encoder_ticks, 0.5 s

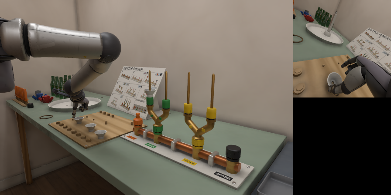R joints 90 22 57 116 -164 -41 114, 404 126 52, -5 35 -94, 87 47 13, 39, tips 13 4 104, 13 74 105, 5 37 62, -8 34 56. Torso joints 761. Base. Camera -16 -775 318, 69 70 -20, 71 -71 -1
3071,2304,2700,3363,186,1587,3342,39,13,4,104,13,74,105,5,37,62,-8,34,56,761,0,0,2048

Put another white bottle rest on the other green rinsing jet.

2960,2335,2773,3339,178,1570,3241,39,13,4,104,13,74,105,5,37,62,-8,34,55,760,0,0,2048
